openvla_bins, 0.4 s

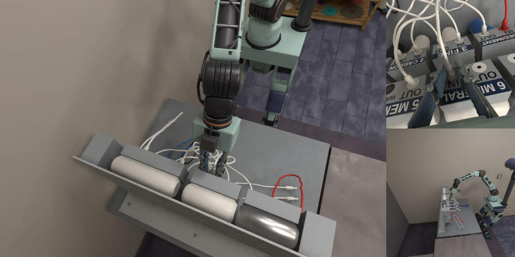R 49 117 624, -2 75 66, 91 29 -30, 25. Base. Camera 948, -14 -47 -87

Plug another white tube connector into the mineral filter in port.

130 120 121 128 128 128 47 128 128 128
